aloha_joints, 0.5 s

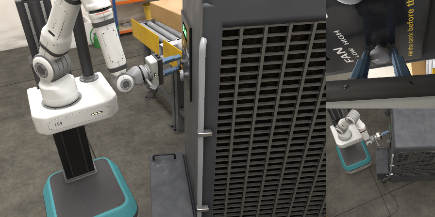R joints -37 27 141 126 88 109, 315 422 1030, -3 100 8, -17 7 -98, 38. Torso joints 459. Camera 1237 -54 1487, -77 34 -54, 43 90 -5
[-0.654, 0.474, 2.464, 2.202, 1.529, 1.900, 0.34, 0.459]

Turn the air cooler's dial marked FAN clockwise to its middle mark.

[-0.651, 0.482, 2.464, 2.201, 1.545, 1.888, 0.52, 0.459]
